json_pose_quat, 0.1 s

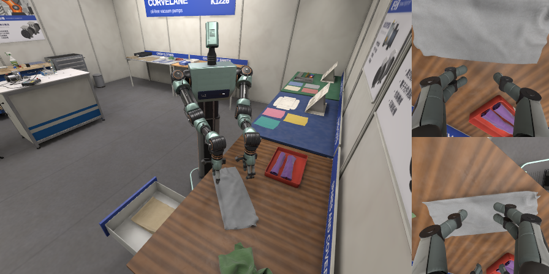R 642 -93 958, 0 0 -100, -99 11 0, 47, tips 0 -32 146, 12 31 146, -12 31 147. L 642 87 960, 0 0 -100, -100 0 0, 47, tips 0 32 146, 12 -31 147, -12 -32 147. Base. Camera 1366 -274 1716, -83 14 -55, 18 98 -2
{"right": {"position": [0.642, -0.093, 0.958], "rotation": [0.000, 0.668, -0.744, -0.002], "gripper": 0.047, "thumb": [0.000, -0.032, 0.146], "index": [0.012, 0.031, 0.146], "middle": [-0.012, 0.031, 0.147]}, "left": {"position": [0.642, 0.087, 0.960], "rotation": [0.001, -0.708, 0.706, 0.000], "gripper": 0.047, "thumb": [0.000, 0.032, 0.146], "index": [0.012, -0.031, 0.147], "middle": [-0.012, -0.032, 0.147]}, "base": [0.000, 0.000, 0.000]}

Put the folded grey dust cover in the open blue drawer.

{"right": {"position": [0.641, -0.093, 0.937], "thumb": [0.000, -0.033, 0.146]}, "left": {"position": [0.642, 0.087, 0.939], "thumb": [0.000, 0.033, 0.146]}}
